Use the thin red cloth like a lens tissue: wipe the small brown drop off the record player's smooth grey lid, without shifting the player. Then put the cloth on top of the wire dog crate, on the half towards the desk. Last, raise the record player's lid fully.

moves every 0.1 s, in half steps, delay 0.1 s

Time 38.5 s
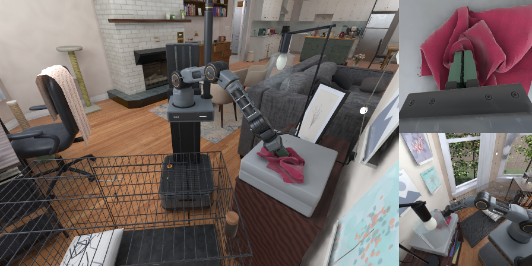C532 R601634418566572477468500405002e523554485

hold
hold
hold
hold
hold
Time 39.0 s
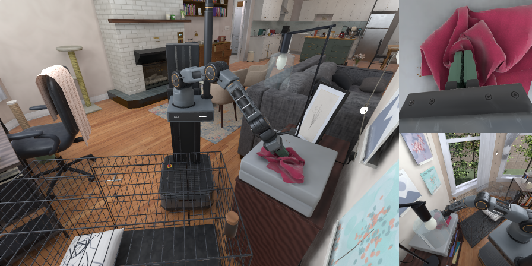C532 R601634418566572477468500405002e523554485

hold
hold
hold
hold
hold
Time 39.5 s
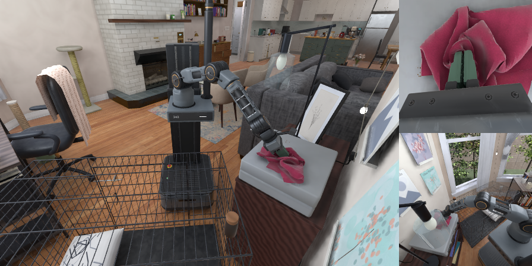C532 R601634418566572477468500405002e523554485

R499500503
R495502510499500498500
R488502518498500494500
R480502528499500491500
R471502529498500489500
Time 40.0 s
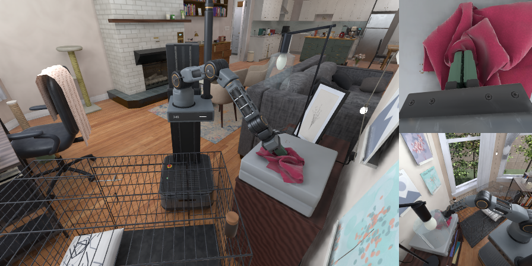C532 R599635421568570477468500405002e522552485

R464502514496502491500
R461504492497506492500
R465504472498508497500
R474504460499508498500
R490504452500506500500
